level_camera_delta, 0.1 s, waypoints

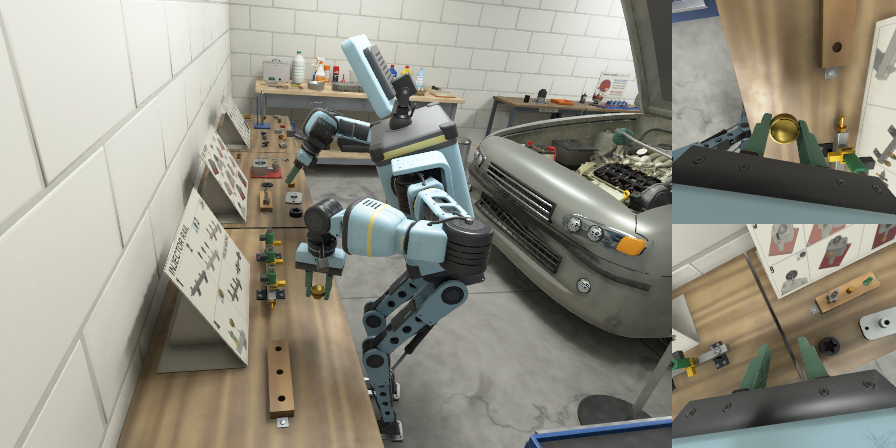R -120 532 1381, -50 87 3, 6 0 100, 40. L 6 616 833, 0 100 -1, -98 0 17, 35. Base. Camera 729, 4 45 89, 100 -8 0

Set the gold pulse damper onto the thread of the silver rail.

R499501499 L459476641500505499465 B500500500
